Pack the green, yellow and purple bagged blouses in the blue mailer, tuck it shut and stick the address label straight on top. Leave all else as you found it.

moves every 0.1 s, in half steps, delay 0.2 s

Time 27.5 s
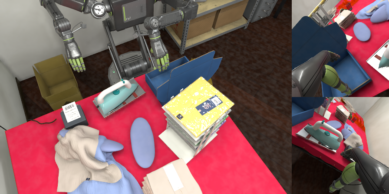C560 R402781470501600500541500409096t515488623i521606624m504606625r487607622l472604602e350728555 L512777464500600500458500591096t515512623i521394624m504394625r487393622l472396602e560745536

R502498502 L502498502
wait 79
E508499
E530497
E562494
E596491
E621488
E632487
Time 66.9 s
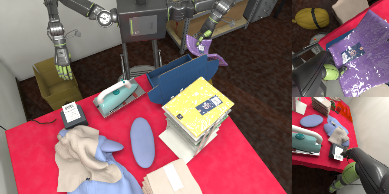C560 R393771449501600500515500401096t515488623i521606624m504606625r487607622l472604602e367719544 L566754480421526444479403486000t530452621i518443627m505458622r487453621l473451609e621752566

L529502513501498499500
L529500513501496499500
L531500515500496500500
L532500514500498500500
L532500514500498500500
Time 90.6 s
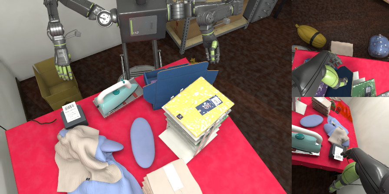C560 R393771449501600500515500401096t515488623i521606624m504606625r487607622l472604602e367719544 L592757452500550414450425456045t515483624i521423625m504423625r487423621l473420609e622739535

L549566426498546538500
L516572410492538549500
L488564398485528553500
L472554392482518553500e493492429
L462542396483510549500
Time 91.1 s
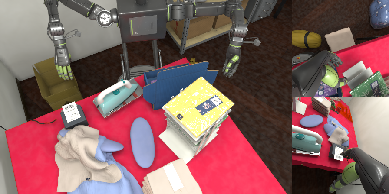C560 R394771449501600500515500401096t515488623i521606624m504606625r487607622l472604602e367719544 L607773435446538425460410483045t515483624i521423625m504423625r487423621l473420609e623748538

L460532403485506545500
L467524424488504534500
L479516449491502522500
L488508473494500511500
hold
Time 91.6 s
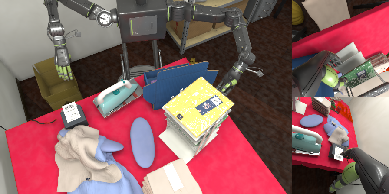C560 R393771449500600500515500401096t515488623i521606624m504606625r487607622l472604602e367719544 L598780412431505428495400498045t515483624i521423625m504423625r487423621l473420609e621749522

hold
hold
hold
hold
L500498500
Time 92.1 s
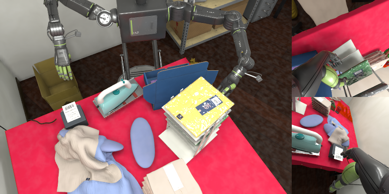C560 R393771449501600500515500401096t515488623i521606624m504606625r487607622l472604602e367719544 L597781409431500428499400500045t515483624i521423625m504423625r487423621l473420609e620751519

L500498503
hold
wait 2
L492498491
L481498480
L467498468
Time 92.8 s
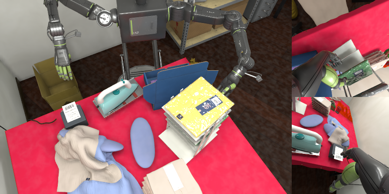C560 R393771449501600500515500401096t515488623i521606624m504606625r487607622l472604602e367719544 L597781409431500428499400500045t515483624i521423625m504423625r487423621l473420609e620751519

L459500459
L456500456
L460498461
L472498471
L483498483e489490480
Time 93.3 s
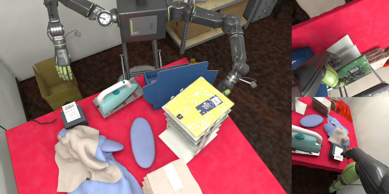C560 R393771449501600500515500401096t515488623i521606624m504606625r487607622l472604602e367719544 L587781399430500428499400500045t515483624i521423625m504423625r487423621l473420609e616750511

L492498494
L499496499
hold
hold
hold
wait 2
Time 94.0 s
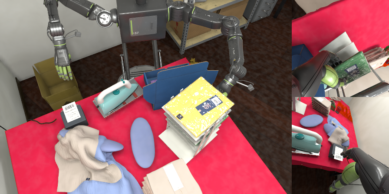C560 R393771449501600500515500401096t515488623i521606624m504606625r487607622l472604602e367719544 L584781395431500428499400500045t515483624i521423625m504423625r487423621l473420609e614749506

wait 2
Lt500496500i500504500m500505500r500505500l500504500
hold
Lt500496500i500504500m500505500l500504500
L500498503t500496500i500504500m500505500r500505500l500504500
Li500504500m500505500l500505500
Lt500497500i500504500m500505500r500504500
Lt500496500i500504500m500505500r500504500l500505500
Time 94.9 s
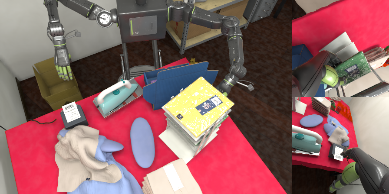C560 R393771449501600500515500401096t515488623i521606624m504606625r487607622l472604602e367719544 L584781395431500428499400500034t515478624i521429625m504430625r487429621l473426609e614749506

Li500504500m500505500r500504500l500505500
Lt500496500i500504500m500505500r500504500l500505500
Lt500496500i500504500m500505500r500504500l500505500
Lt500496500i500504500m500505500r500504500l500505500
Lt500496500i500504500m500506500r500504500l500505500
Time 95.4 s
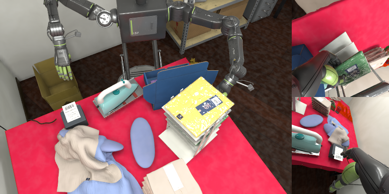C560 R393771449501600500515500401096t515488623i521606624m504606625r487607622l472604602e367719544 L584781395431500428499400500022t515473624i521435625m504437626r487435621l473434609e614749506

Lt499496500i500504500m500506499r500504500l500505500
Lt499496500i500504500m500506499r500504500l500505500
Lt500496500i500504500m500506499r500505500l500505500
Lt500495500i500504500r500505500l500505500
Lt500494500i500505500m500506500r500505500l500505500
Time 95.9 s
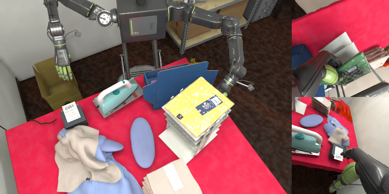C560 R393771449501600500515500401096t515488623i521606624m504606625r487607622l472604602e367719544 L584781395431500428499400500011t515468625i521441625m504444626r487442621l472442609e614749506

Lt500493500i500506500m500506500r500505500l500506500
Lt500495499i500507499m500507499r500505500l500506500
Lt500496499i500508499r500506500
Li500509498r500505500
Lt501486497i500506498m501504498
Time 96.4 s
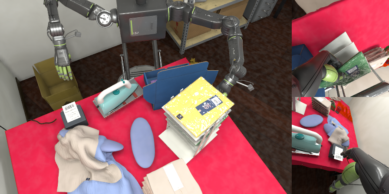C560 R393771449501600500515500401096t515488623i521606624m504606625r487607622l472604602e367719544 L584781395431500428499400500006t515468626i521444626m504449627r487449622l472450610e614749506

Lt502473491i499512495m501507496
Lt504463485i498516492m501509495
Lt505463483i498518491m501510494
Lt505466484
hold
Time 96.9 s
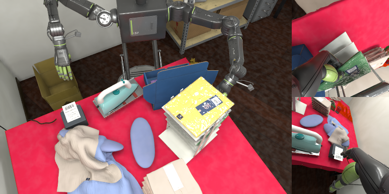C560 R393771449501600500515500401096t515488623i521606624m504606625r487607622l472604602e367719544 L584781395431500428499400500000t514462625i520447626m504449627r487452622l472451609e614749506

hold
hold
hold
Lt502470485
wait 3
L506496503
L513496507
L525494515
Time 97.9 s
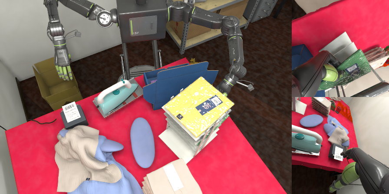C560 R393771449501600500515500401096t515488623i521606624m504606625r487607622l472604602e367719544 L584781395431500428499400500000t518460624i519444626m505448627r487453622l472451609e614749506

L540494522
L553490530
L561488533
L567486536500502503500
L573484539
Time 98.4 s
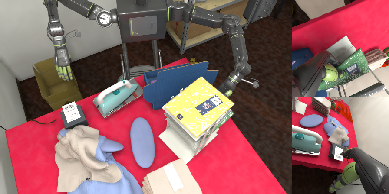C560 R393771449501600500515500401096t515488623i521606624m504606625r487607622l472604602e367719544 L592780400431500428499400500000t518459624i519444626m505448627r487452622l472451609e616749511

L573482541
L571480546
L568476551
L565474554
L559468554
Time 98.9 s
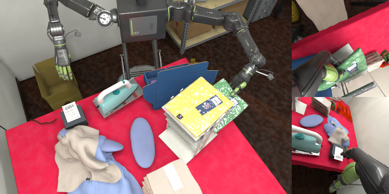C560 R394771449501600500515500401096t515488623i521606624m504606625r487607622l472604602e367719544 L611776411430500429500400500000t519459624i519444626m505449626r487453622l472451609e619750518

L555458552t498473486
L548450551
L544442549500502497500
L540440553500500497500t494476488
L533442557503500497500e502480528
